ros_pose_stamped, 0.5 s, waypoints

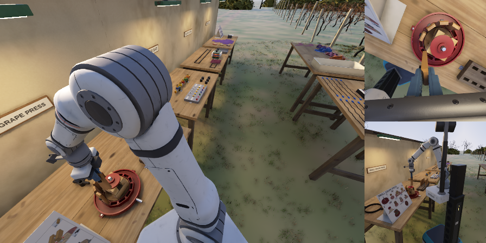R 403 271 303, 0 -1 -100, 94 -33 0, 11. Base. Camera -5 108 844, 64 -38 -67, -50 -86 0
pose: {position: {x: 0.4030, y: 0.2714, z: 0.3028}, orientation: {x: 0.816, y: 0.578, z: -0.002, w: 0.004}}
gripper: {position: 0.0107}
base: {forward: 0.0000, left: 0.0000, turn_left: 0.000}

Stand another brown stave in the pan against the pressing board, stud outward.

pose: {position: {x: 0.3930, y: 0.2911, z: 0.2871}, orientation: {x: 0.831, y: 0.556, z: 0.000, w: 0.002}}
gripper: {position: 0.0000}
base: {forward: 0.0001, left: 0.0000, turn_left: -0.001}
